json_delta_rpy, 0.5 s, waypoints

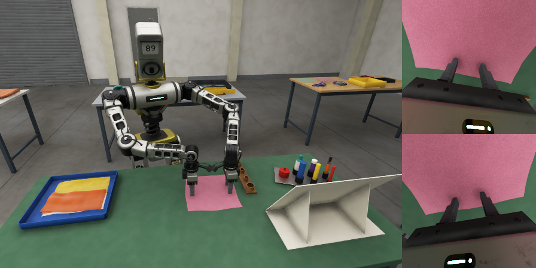R 472 32 17, 0 0 -100, 93 -37 0, 50. L 540 203 17, 0 0 -100, -93 37 0, 50. Base. Camera 1233 -329 738, -79 42 -44, 47 88 1

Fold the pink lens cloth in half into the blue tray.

{"right": {"position": {"x": -0.8, "y": 0.0, "z": -4.6}}, "left": {"position": {"x": 0.1, "y": 0.5, "z": -8.4}}}
